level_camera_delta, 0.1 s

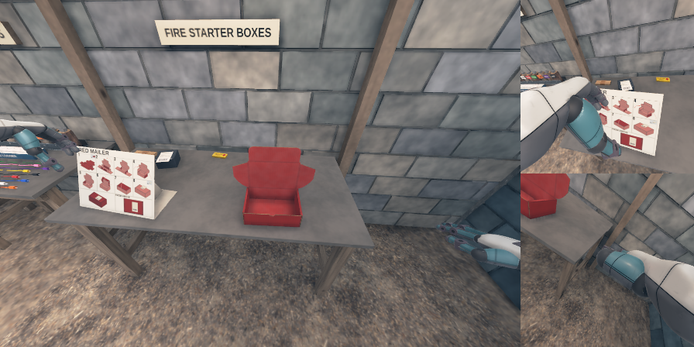R 598 517 217, -1 100 0, 3 0 100, 51, tips 74 112 84, 38 177 120, 6 189 125. L -658 318 492, 31 94 13, 38 0 -93, 90, tips 21 -2 153, 30 -113 154, 6 -113 154. Base. Camera 1456, 0 62 78, 100 0 0

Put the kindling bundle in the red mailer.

R499500500500500500501t504500501i500500500m501500501 L499501501500500500499t500500500i500501500m499500500 B501507497
